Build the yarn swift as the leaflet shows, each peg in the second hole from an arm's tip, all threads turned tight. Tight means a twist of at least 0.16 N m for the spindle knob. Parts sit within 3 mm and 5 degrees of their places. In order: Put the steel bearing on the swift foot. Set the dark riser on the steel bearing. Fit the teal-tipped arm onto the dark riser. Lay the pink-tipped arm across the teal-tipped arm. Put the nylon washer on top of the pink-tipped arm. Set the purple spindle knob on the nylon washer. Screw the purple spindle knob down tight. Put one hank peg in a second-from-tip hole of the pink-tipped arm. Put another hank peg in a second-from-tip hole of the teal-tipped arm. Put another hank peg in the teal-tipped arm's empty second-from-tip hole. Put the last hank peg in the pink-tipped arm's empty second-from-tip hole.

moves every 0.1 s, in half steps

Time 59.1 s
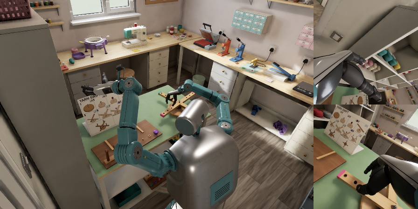C537 R532739569481594471421503561028t515517624i515576625m506543574e628713547 L427622456440507580574466558096t515512623i521394624m504394625e477657378

R434506420496494506500
R434508422496494506500e463498505
R434510422498494504500e457496504
R434510422498494504500e451500504
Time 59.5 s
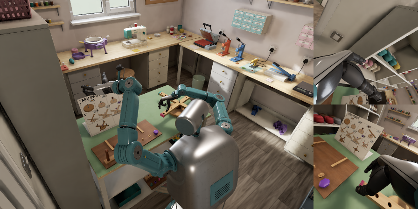C537 R518741552480593468418502557032t515515624i515579625m506543574e620714548 L428622456440507580574466558096t515512623i521394624m504394625e477657377

R434512422496494506500e450504502
R434514422496496506500e446504499
R436516422498496504500e442504497
R436518422498496504500e438506497
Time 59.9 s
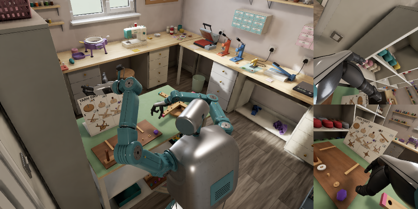C537 R504744535478591465416501554032t515514624i515579625m506543574e608714548 L428622456440507580574466558096t515512623i521394624m504394625e477656377

R434518422498496504500e434506492
R436520422
R436520422
R436526422
